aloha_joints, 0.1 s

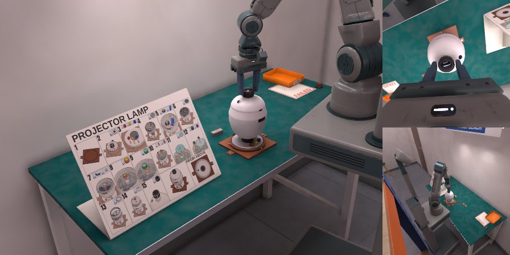R joints 27 16 53 135 -22 37 -111, 375 126 218, 1 0 -100, 42 91 0, 47. Torso joints 589. Base. Camera -319 1230 790, 58 -66 -48, -77 -63 -5
[0.463, 0.287, 0.933, 2.350, -0.392, 0.646, -1.940, 0.42, 0.589, 0.000, 0.000, 0.000]

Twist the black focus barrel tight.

[0.508, 0.304, 0.986, 2.351, -0.426, 0.654, -2.127, 0.42, 0.589, 0.000, 0.000, 0.000]
